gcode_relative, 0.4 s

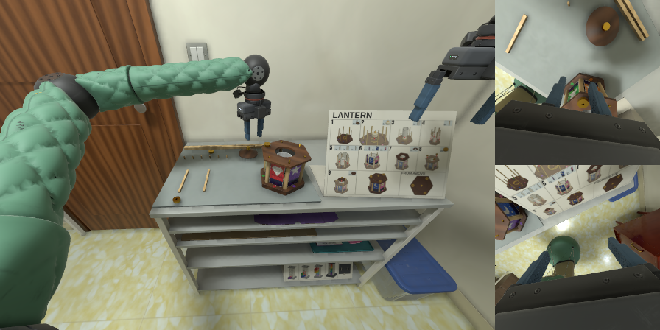R 560 -356 321, 0 0 -100, 0 -100 0, 110. L 712 82 173, 0 0 -100, 66 -75 0, 42. Base. Camera 146 11 445, 80 13 -59, 16 -99 0

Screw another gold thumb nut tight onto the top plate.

T1 G91 G1 X0.5 Y0.1 Z-0.2
T2 G91 G1 X39.7 Y88.2 Z-42.8 A-0.2 B0.1 C43.7 S42.3
